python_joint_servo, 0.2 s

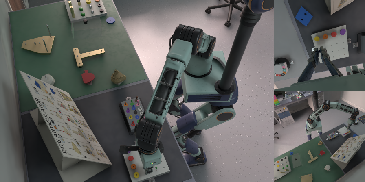R joints -61 40 5 67 -3 72 49, 294 542 65, 0 0 -100, 30 -95 0, 9. Torso joints 238. Base. Camera 325 976 1138, 0 -60 -80, -100 1 -1
arm.servo_j([-1.070, 0.697, 0.084, 1.178, -0.058, 1.263, 0.848])
arm.gripper.move(0.009)
torso.move(0.238)
base.move(0.000, 0.000, 0.000)

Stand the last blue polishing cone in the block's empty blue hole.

arm.servo_j([-1.068, 0.670, 0.086, 1.128, -0.057, 1.340, 0.844])
arm.gripper.move(0.007)
